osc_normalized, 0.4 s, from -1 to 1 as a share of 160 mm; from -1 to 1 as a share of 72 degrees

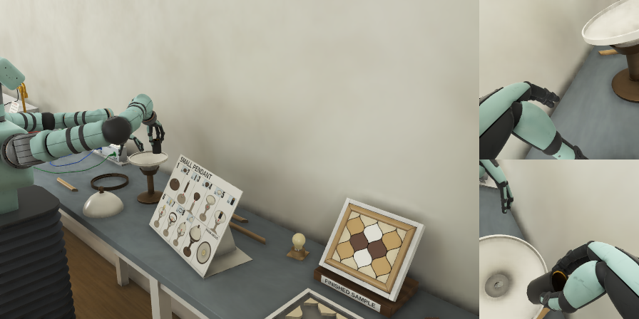R 552 -219 267, 0 -1 -100, 93 37 0, 30, tips 13 18 105, 18 61 105, 3 61 105. L 573 26 151, -9 -22 -97, -86 51 -4, 81, tips 13 11 103, 18 -89 104, 3 -90 105. Base. Camera -429 -1727 845, 65 67 -35, 72 -70 0

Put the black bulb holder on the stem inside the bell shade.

[-0.024, 0.236, -0.306, -0.004, 0.003, 0.099, 0.61, 0.004, 0.013, -0.001, 0.000, -0.001, 0.000, -0.002, 0.000, 0.000, 0.117, -0.501, -0.338, -0.102, 0.041, -0.024, -1.00, 0.000, 0.000, 0.000, 0.000, 0.000, 0.000, 0.000, 0.000, 0.000, 0.000, 0.000, 0.000]
